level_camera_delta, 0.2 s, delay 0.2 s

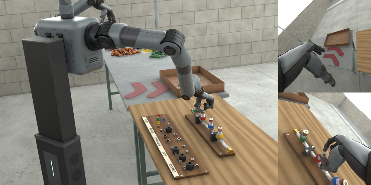R 296 746 1720, -3 100 1, 84 1 54, 9, tips 17 28 107, 25 63 109, 6 44 71, -13 40 63. L -218 310 2186, 0 100 0, -61 0 -79, 96, tips 17 13 122, 29 -106 123, 6 -107 125, -18 -107 121. Base. Camera 841, -2 34 94, 100 7 0

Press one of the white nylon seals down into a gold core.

R500462500500500500499t500501500i500500500m500500503r500500503 L500500500 B500500500
